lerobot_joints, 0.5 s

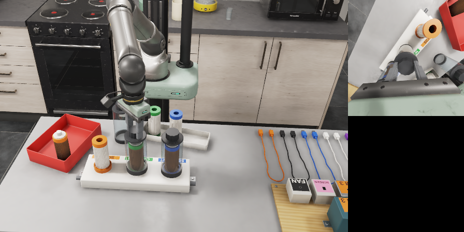R joints 22 42 40 73 -27 74 -116, 651 5 210, 0 -1 -100, -72 -69 0, 42. Torso joints 579. Base. Camera 1514 161 911, -81 -3 -59, -5 100 2
{"j1.pos": 22.0, "j2.pos": 42.4, "j3.pos": 39.6, "j4.pos": 72.5, "j5.pos": -26.9, "j6.pos": 74.2, "j7.pos": -116.4, "grip.pos": 38, "t1.pos": 578.9, "forward.pos": 0.0, "left.pos": 0.0, "turn_left.pos": 0.0}

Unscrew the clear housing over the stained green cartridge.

{"j1.pos": 27.2, "j2.pos": 46.4, "j3.pos": 51.1, "j4.pos": 72.0, "j5.pos": -35.2, "j6.pos": 77.5, "j7.pos": -162.2, "grip.pos": 29, "t1.pos": 579.3, "forward.pos": 0.0, "left.pos": 0.0, "turn_left.pos": 0.0}
